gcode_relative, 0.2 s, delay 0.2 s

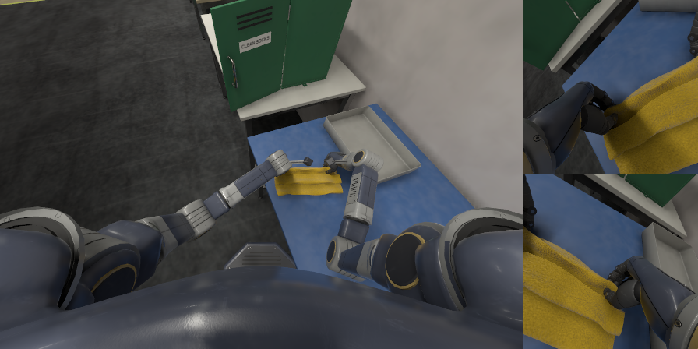R 485 -297 24, -11 10 -99, 99 6 -11, 6, tips 16 40 122, 20 61 125, 4 60 125, -12 56 122, -27 58 109. L 483 -92 23, -10 -11 -99, -99 0 10, 3, tips 16 -41 122, 21 -60 125, 4 -60 124, -12 -57 122, -28 -58 109. Base. Head 0 62. Camera 98 -1 715, 47 0 -88, 0 -100 0

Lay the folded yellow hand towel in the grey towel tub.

T1 G91 G1 X-1.6 Y-0.5 Z11.8 A0.0 B-0.7 C0.0 S0.0
T2 G91 G1 X-1.8 Y0.2 Z10.9 A0.0 B-0.8 C0.0 S0.0
T2 M100 (index) -0.4 1.1 -0.6
T2 M100 (ring) 0.0 1.0 -0.8
